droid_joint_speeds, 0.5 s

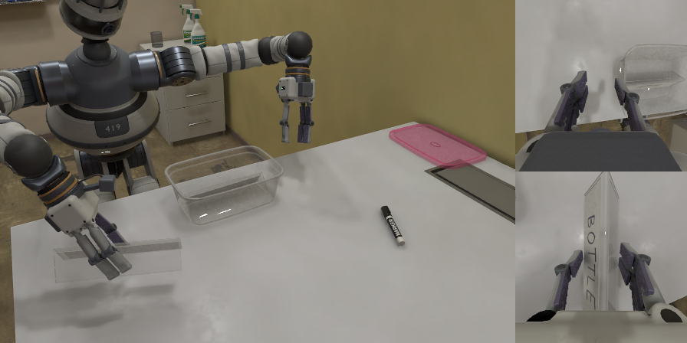R joints 126 14 69 41 -50 -65 125, 639 -82 102, 23 42 -88, 95 -29 12, 61. L joints 154 86 67 103 -78 -83 22, 422 411 142, 35 -21 -92, 4 -97 23, 46. Torso joints 374. Camera 1282 -108 625, -78 37 -51, 43 90 0

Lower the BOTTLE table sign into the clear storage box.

[0.25, -0.12, 0.00, 0.52, 0.00, 0.14, 0.38, 0.57, 0.00, 0.00, 0.00, 0.00, 0.00, 0.00, 0.00, 0.61, -0.001]
